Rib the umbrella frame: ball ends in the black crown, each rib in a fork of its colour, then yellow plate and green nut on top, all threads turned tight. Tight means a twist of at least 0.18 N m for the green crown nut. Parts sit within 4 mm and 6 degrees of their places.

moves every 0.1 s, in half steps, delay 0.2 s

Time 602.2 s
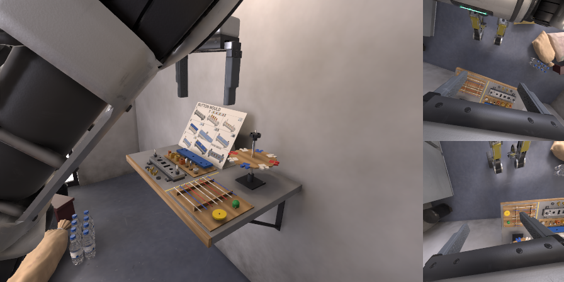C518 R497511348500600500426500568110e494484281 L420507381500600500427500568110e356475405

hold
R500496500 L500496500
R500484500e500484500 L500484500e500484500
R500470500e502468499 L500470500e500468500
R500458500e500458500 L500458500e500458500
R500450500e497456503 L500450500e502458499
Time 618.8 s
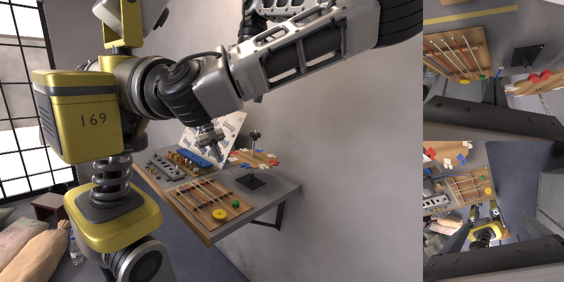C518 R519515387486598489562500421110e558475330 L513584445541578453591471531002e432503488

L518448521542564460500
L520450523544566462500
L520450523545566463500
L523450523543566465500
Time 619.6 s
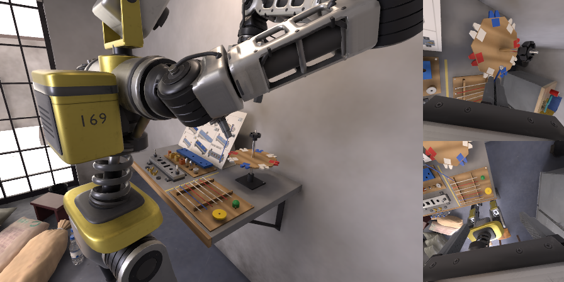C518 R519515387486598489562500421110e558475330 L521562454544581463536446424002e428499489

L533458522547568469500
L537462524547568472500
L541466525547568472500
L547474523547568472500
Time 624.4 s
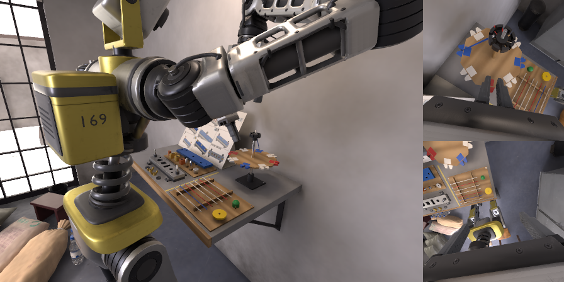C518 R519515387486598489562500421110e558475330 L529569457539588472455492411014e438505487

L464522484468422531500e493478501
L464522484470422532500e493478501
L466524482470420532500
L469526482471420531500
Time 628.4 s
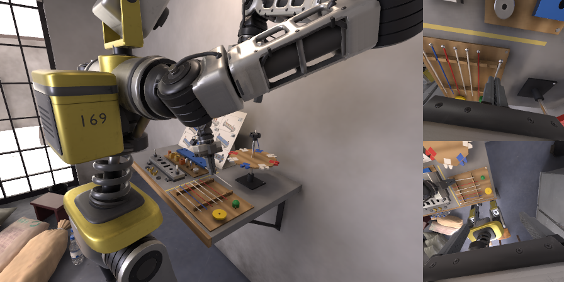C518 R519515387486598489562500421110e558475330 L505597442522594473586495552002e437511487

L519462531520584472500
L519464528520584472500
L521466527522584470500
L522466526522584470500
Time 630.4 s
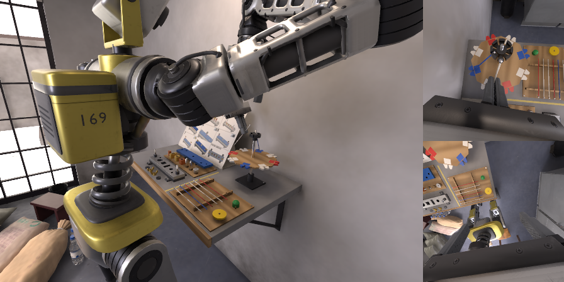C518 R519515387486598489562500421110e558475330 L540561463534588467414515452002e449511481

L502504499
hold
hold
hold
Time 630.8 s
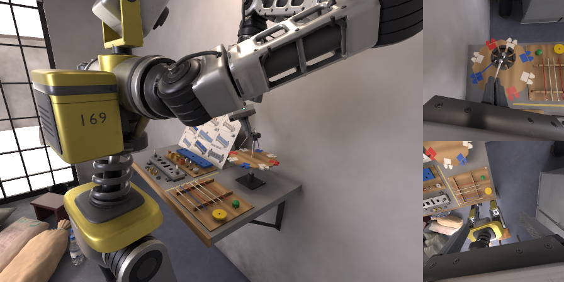C518 R519515387486598489562500421110e558475330 L543563461535588467413518455002e451513479

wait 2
L500508500
L500514500
L500518500497500500500
L502518499494500500500
L502518496492500497500
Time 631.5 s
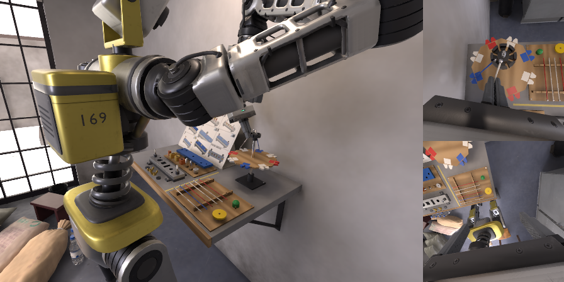C518 R519515387486598489562500421110e558475330 L543565461535587467412518455002e452514479

L502514496489500496500
L500510497490500498500
L502506496493500498500
hold
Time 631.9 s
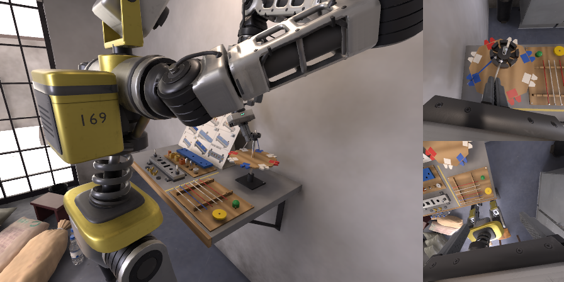C518 R519515387486598489562500421110e558475330 L543569461537584461413516454002e451517479

hold
hold
L500500500500500500512
hold
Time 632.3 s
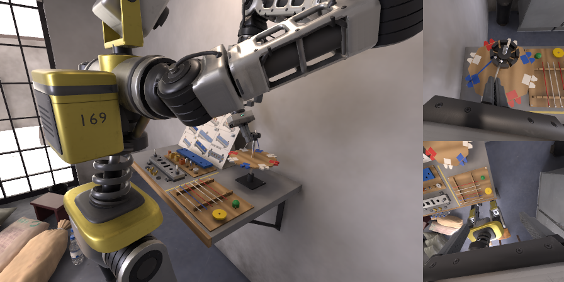C518 R519515387486598489562500421110e558475330 L544570460537583459413516454002e451519479

hold
hold
L494494505
L484486512
L461484513495492504500
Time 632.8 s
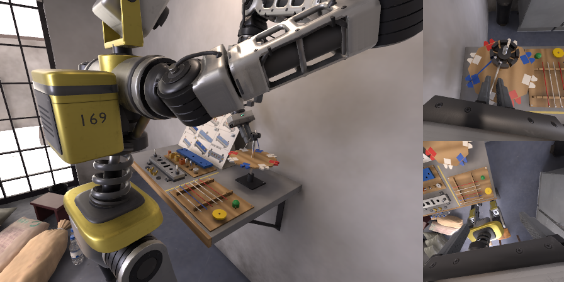C518 R519515387486598489562500421110e558475330 L543570460537583459413516454014e451519479

L433494503489476515500
L425508491483456526500e434484534
L439514485478438533500
L452516481474430537500
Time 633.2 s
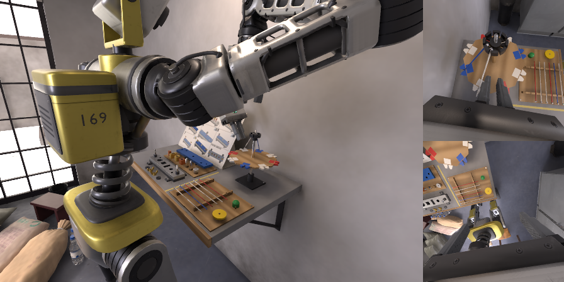C518 R519515387486598489562500421110e558475330 L533568462536584459419507442014e443517484

L459518480472426538500
L464520481472424538500
L464522481475424538500
L464522481475424538500
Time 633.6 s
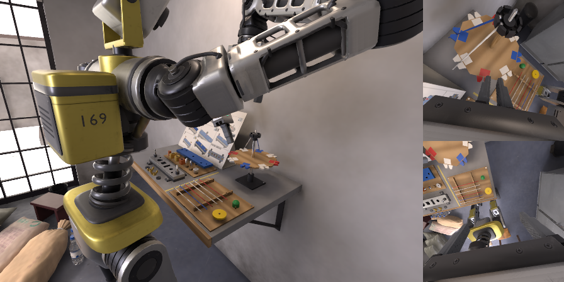C518 R519515387486598489562500421110e558475330 L522571458534586462462476411014e433514488

L464520481476422537500
L466522479476422537500e490482504
L467524478477422534500
L467524478477420534500
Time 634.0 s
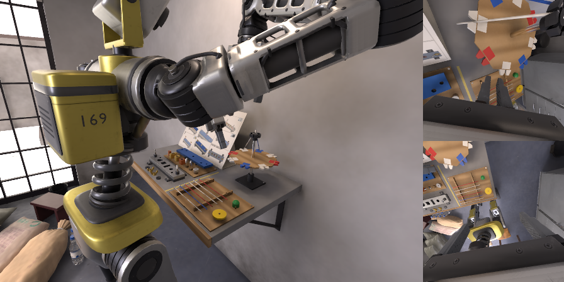C518 R519515387486598489562500421110e558475330 L515576453531589465525457413014e430512489

L467526478478420535500
L470526478479420534500
L470526478481420533500
L472526477480420531500e507492499
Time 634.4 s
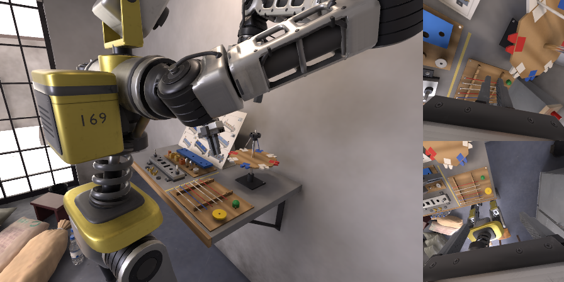C518 R519515387486598489562500421110e558475330 L507582449528591468578459452014e428509490

L472528477481420530500
L473532476482418531500
L473536476482418531500
L475542474484426527500
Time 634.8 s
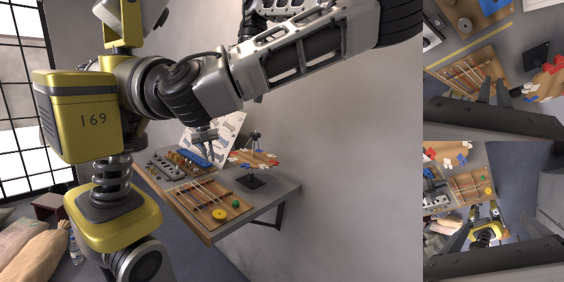C518 R519515387486598489562500421110e558475330 L501588444525592471597478512014e428507490

L478552472489440521500
L486552475493460514500
L495540483495482507500
L501524492
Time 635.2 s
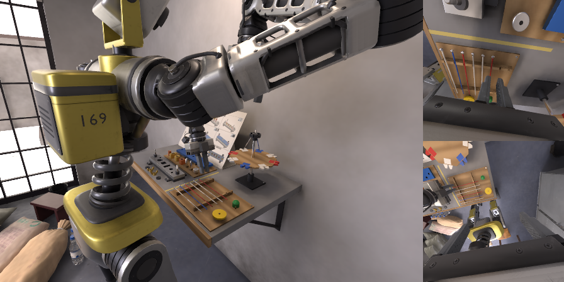C518 R519515387486598489562500421110e558475330 L496598438522594473581498558014e431511489

Le510500496
hold
hold
hold
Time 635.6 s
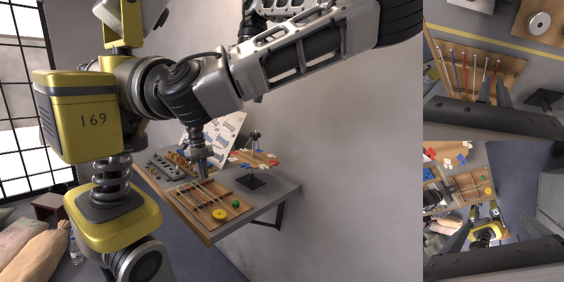C518 R519515387486598489562500421110e558475330 L496602436521594473578500562014e433515488

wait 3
L506516492
L512532484e513536491
L512534484e512540489
L508524491502498499500e506530492
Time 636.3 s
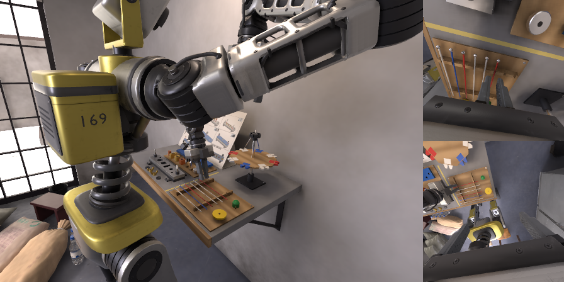C518 R519515387486598489562500421110e558475330 L496603435521594473579500562014e434515487

L506514495e502518496
L503506497500500500486
hold
hold
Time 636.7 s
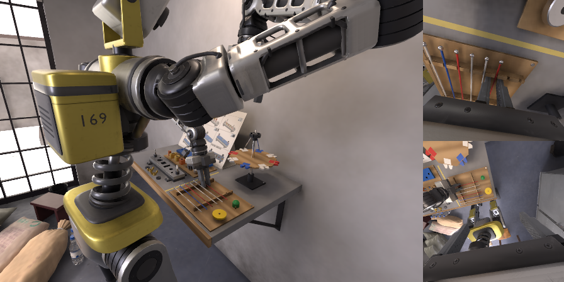C518 R519515387486598489562500421110e558475330 L498609433522594474578500563014e436522486

hold
L500496500
L501482502
L504464505502502499500
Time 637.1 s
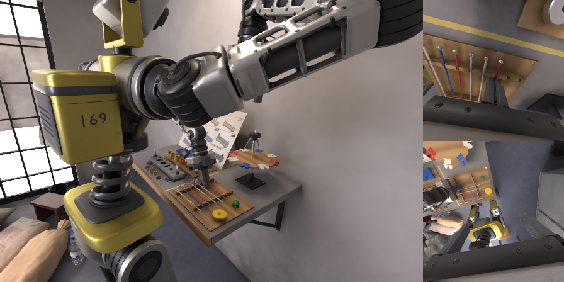C518 R519515387486598489562500421110e558475330 L499609433521594473578500562002e436522486

L515438514506514495500
L524420521511532488500
L527424524520552480500
L525440523527568476500e504450502
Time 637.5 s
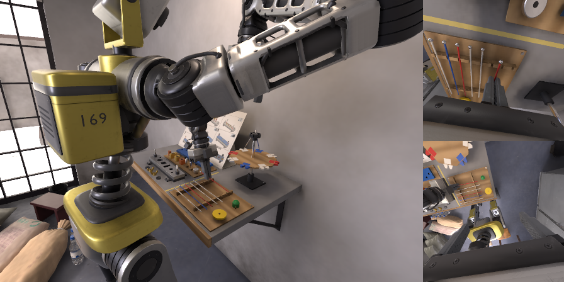C518 R519515387486598489562500421110e558475330 L501599435523594475583495556002e435518487

L524450521530578474500e504454499
L526456520533580474500
L525456523534578475500
L527456524536578477500
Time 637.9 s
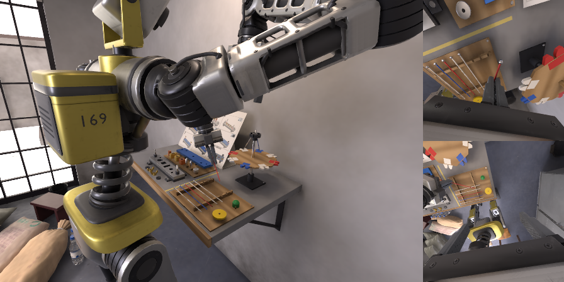C518 R519515387486598489562500421110e558475330 L506586440528594480596472504002e435507488

L530458525538578477500e502462496
L530460525540578478500
L531460523541576483500
L531460523542576484500
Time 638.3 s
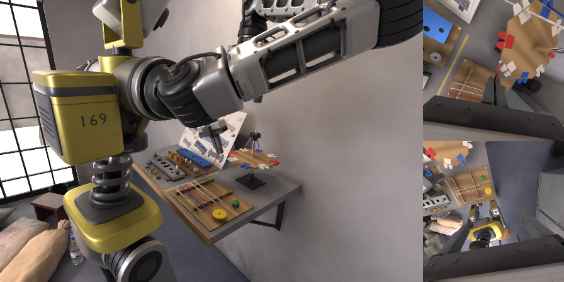C518 R519515387486598489562500421110e558475330 L513576445536593487574464443002e436499487

L532460525542578484500
L535462525545576484500e505472493
L538464525546576486500e512470489
L544468526546572489500
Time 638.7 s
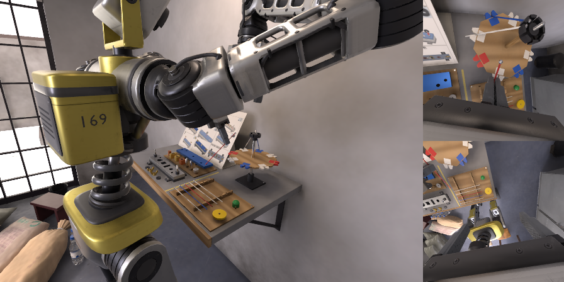C518 R519515387486598489562500421110e558475330 L520567450542591494524483405002e436493486

L554478522539558493500
L561490518529544493500
L548504509516524497500
L528514499
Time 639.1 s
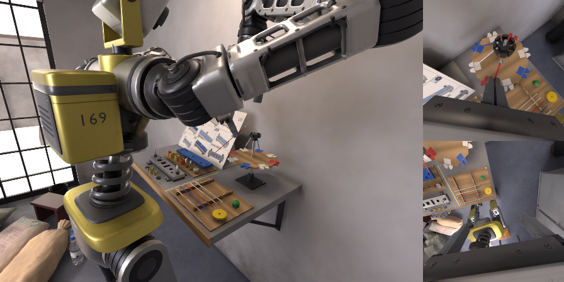C518 R519515387486598489562500421110e558475330 L530562455547588500476513404002e441489483

L510512496
L502506499500500500500
hold
hold
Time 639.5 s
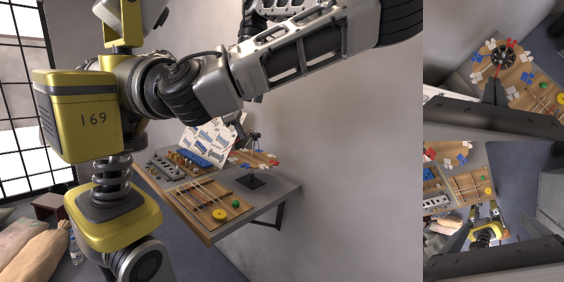C518 R519515387486598489562500421110e558475330 L536564456548588501470518406002e446491481

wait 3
L500506500
L500514500
L502518499499500498500
L503518500498500494500
L503518497496502493500
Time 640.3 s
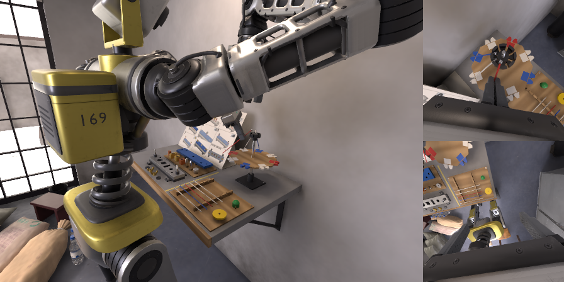C518 R519515387486598489562500421110e558475330 L536565456548588501470518406002e446492481

L503514497495500491500
L503510497495500491500
L502506499496500493500
hold
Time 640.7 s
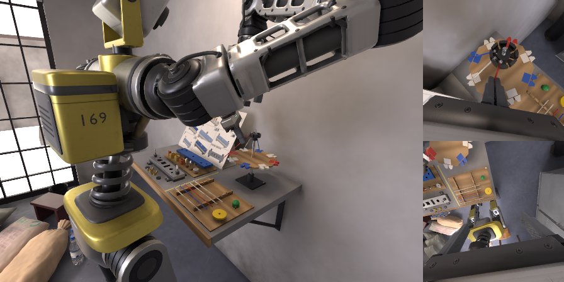C518 R519515387486598489562500421110e558475330 L536569455552585499471517406002e446495482

L502500499499500498500
hold
hold
L500500500500500500512
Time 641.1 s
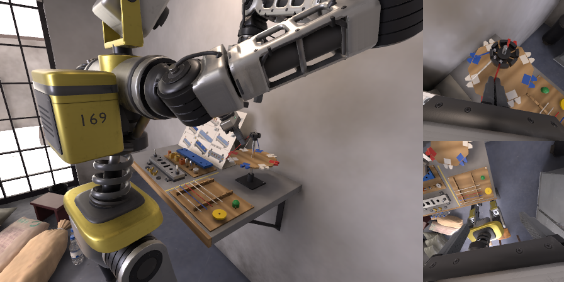C518 R519515387486598489562500421110e558475330 L537570455555583497471516406002e444497483

hold
hold
hold
L497498500
L484490500
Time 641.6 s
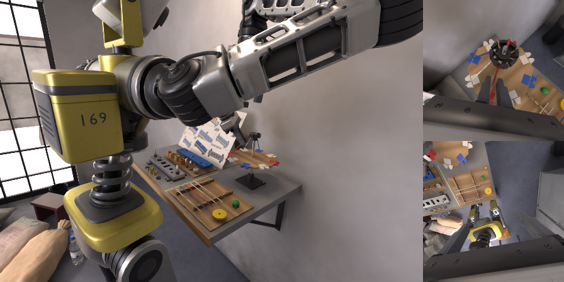C518 R519515387486598489562500421110e558475330 L537570455555583497471516406014e444497483

L467484502497498500500
L442488495489486502500e454480517
L423498485477470507500
L426510480462450512500
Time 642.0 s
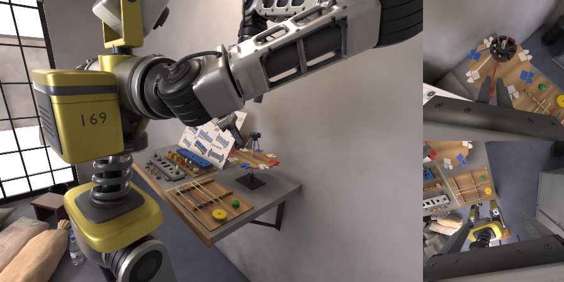C518 R519515387486598489562500421110e558475330 L532567455555583496473514405014e441495484

L440518481452436515500
L450524480451430519500
L456526477452430518500e483522507
L457528479453428520500e484520506
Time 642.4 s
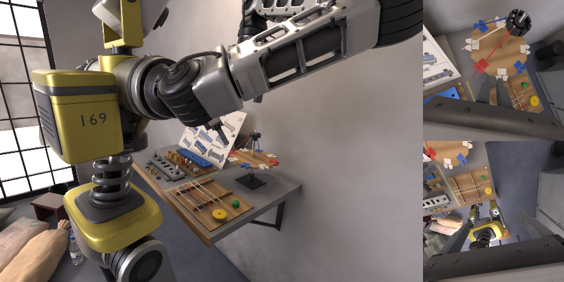C518 R519515387486598489562500421110e558475330 L517570451550587492513484402014e431496488

L459528480455428521500e484524506
L460528479456426523500e484528506
L462532478460426524500e488530505
L463534476461426526500e493532504
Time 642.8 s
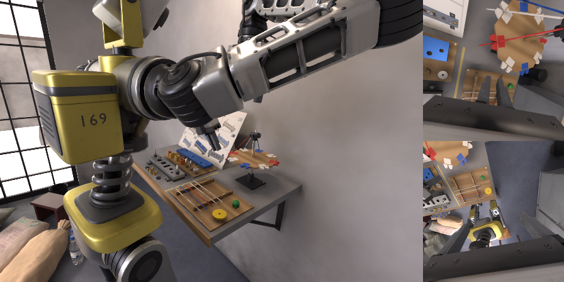C518 R519515387486598489562500421110e558475330 L507576447541590486564461433014e427502490

L463534476461426526500e493528501
L466536477463424527500
L467538478467424529500
L470540478468424531500
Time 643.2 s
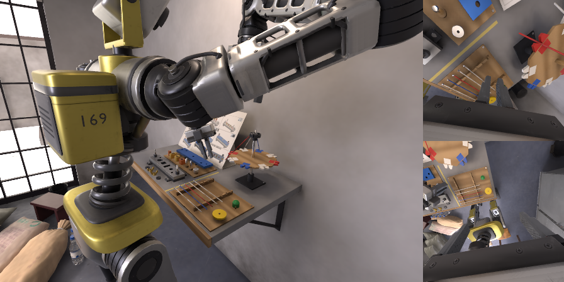C518 R519515387486598489562500421110e558475330 L499583442533593481593465491014e425508490

L473544476471426531500e500536497
L476554473477438525500e506536495
L482560473483454520500
L491550481491474511500
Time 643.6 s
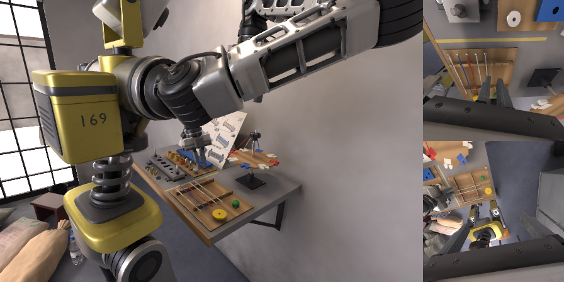C518 R519515387486598489562500421110e558475330 L493592436524594475587491548014e424516490

L501532489
L502516496
L500504497500500500500
L500500500
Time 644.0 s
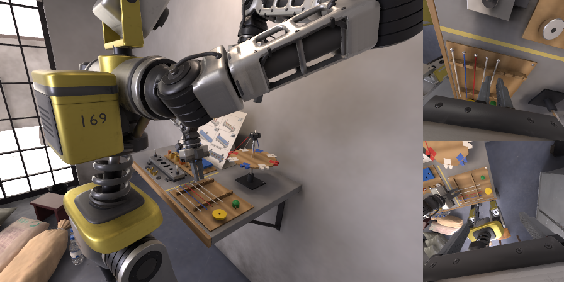C518 R519515387486598489562500421110e558475330 L491602433522594473578500562014e426524488

hold
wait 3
L506516492
L514532485
L512532484
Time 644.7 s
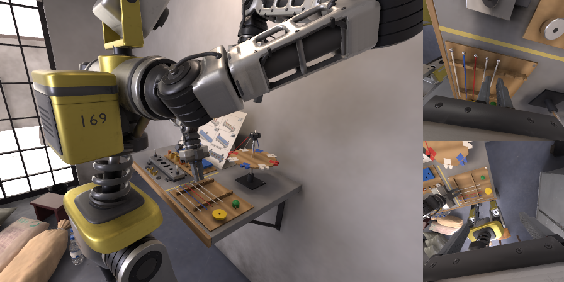C518 R519515387486598489562500421110e558475330 L492602432522594473578500562014e426524488

L509524489
L505514493
L502506499500500500486
hold
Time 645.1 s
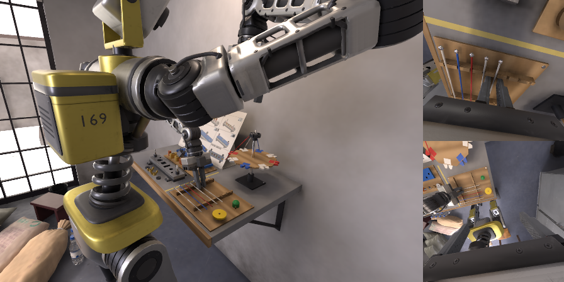C518 R519515387486598489562500421110e558475330 L494609429521594473578500562014e430529486

hold
hold
L500498500
L503484500e505484503
L507464502502502499500
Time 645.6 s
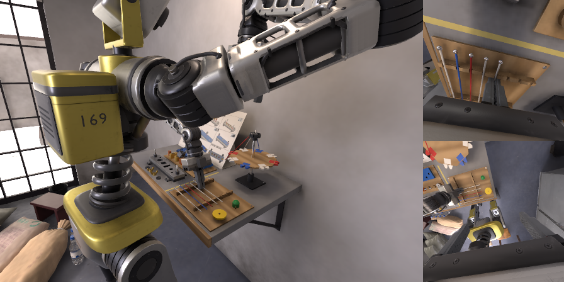C518 R519515387486598489562500421110e558475330 L494609429521594473578500562002e430529486

L517438507505510496500
L526420512509522492500
L530422513519542486500
L533432513530560479500e527438500
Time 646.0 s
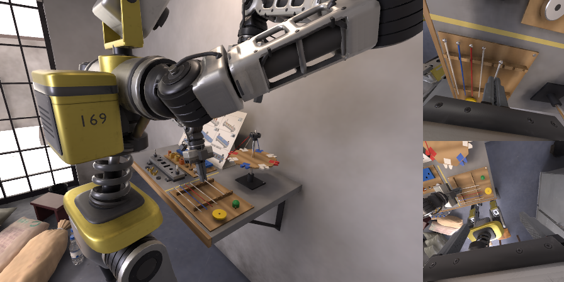C518 R519515387486598489562500421110e558475330 L497599430522594474581497558002e431524487

L534440515534568478500
L534444515535568480500
L536448516537568481500
L537448518538570483500
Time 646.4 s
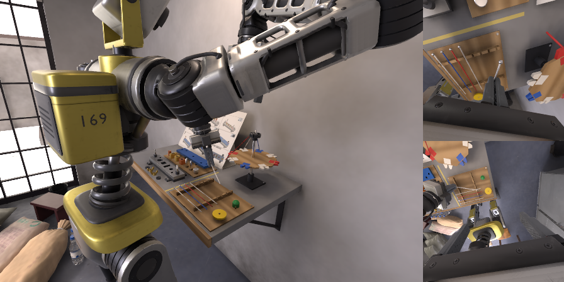C518 R519515387486598489562500421110e558475330 L504584434527595484596475514002e436511487

L539450517539570484500e525446486
L540452518540568488500
L543454518542568490500
L544456520543568491500
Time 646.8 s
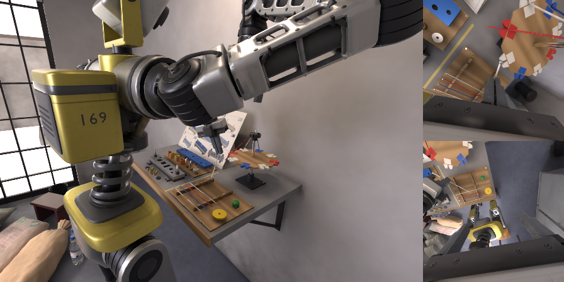C518 R519515387486598489562500421110e558475330 L512573437534594496584468456002e441501485

L548458522543568494500
L554462522543564497500
L561476524536552498500
L564494524526536499500
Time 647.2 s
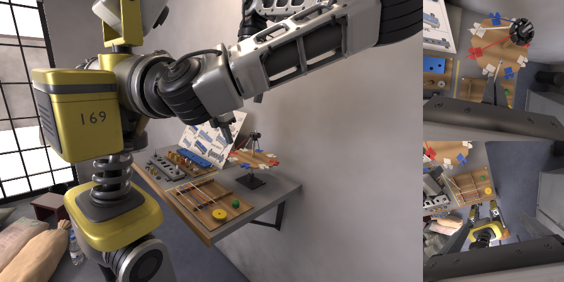C518 R519515387486598489562500421110e558475330 L522563442540592507548486414002e446492481

L548510519513518499500e527504482
L526516509
L511510504
hold
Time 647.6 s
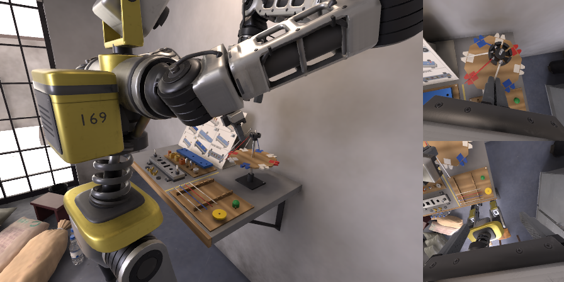C518 R519515387486598489562500421110e558475330 L534563446542590512528500404002e453490476

hold
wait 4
L500506500
L500512500
L501516502500500497500
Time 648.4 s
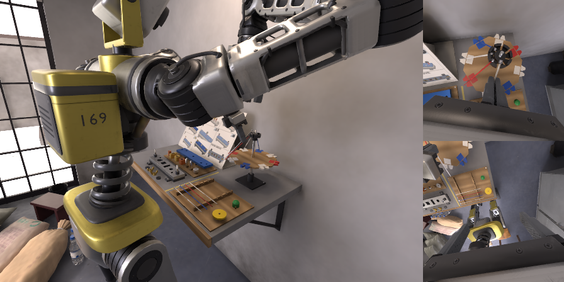C518 R519515387486598489562500421110e558475330 L535564446542590512528500404002e453491476

L501518502502500496500
L503518500503500492500
L506514500504500489500
L504510502502500490500
